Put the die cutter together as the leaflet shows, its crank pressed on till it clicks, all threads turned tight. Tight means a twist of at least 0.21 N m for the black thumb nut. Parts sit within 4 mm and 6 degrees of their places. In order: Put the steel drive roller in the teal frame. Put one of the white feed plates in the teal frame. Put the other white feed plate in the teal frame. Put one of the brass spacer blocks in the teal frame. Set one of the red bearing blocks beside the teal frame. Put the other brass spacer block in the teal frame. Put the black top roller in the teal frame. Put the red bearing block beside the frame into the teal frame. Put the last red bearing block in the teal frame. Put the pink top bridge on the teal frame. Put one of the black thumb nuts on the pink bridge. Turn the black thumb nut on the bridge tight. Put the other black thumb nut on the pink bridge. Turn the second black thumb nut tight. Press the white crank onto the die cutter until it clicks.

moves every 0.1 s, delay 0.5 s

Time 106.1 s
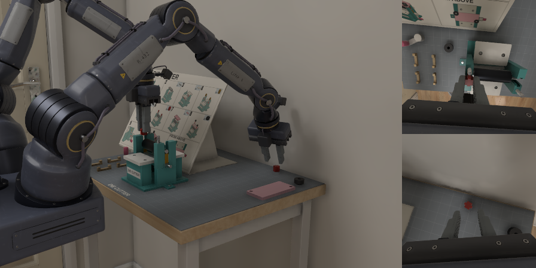C514 R553599570524589538585500447033e482502516 L459576563501600500561499421015e392475567

L498501499
L498501500
L497501500
L497502500
L497503500
L498504499
L498506499
L497508500
L499500499500500500500
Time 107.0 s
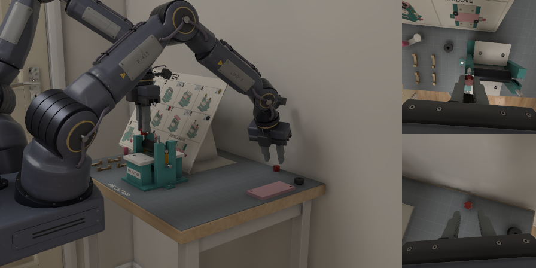C514 R553599569524589538585500447033e482502516 L459576563501600499561499421015e391475567

hold
hold
L498500500
hold
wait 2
L497500499
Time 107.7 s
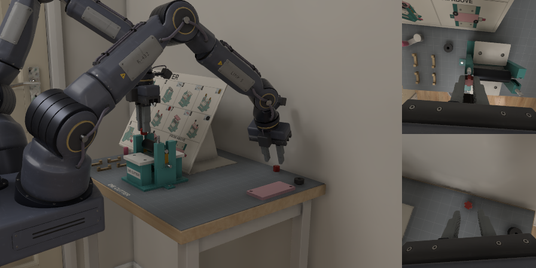C514 R553599570524589538585500447033e482502516 L459576563501600500561499421015e391475567

L497500500
L497501500
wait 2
L497502500
L497504500
L497506500
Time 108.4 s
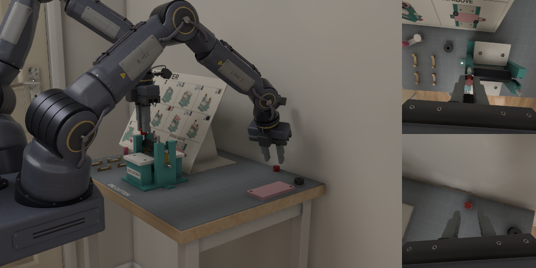C514 R553599569524589538585500447033e482502516 L459576563502600500561499421015e391475567

L498506499
L498504500
hold
hold
R501504503502500499500 L498500500500500501500
R502509507504500498500
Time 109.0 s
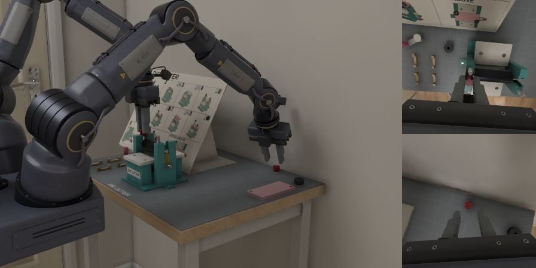C514 R553599569524589538585500447033e482502516 L458577563502600500561499421015e391475567

R504513509503500498500
R504513509502500498500
R503512508
R503509506
R501505504
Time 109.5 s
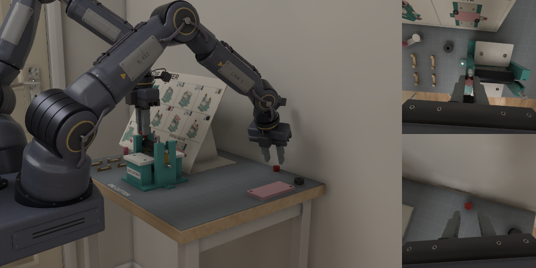C514 R554600570525588540585500447033e483502516 L458578563501600500561499421015e392476567

hold
hold
R498499499500500500467
hold
R499499500
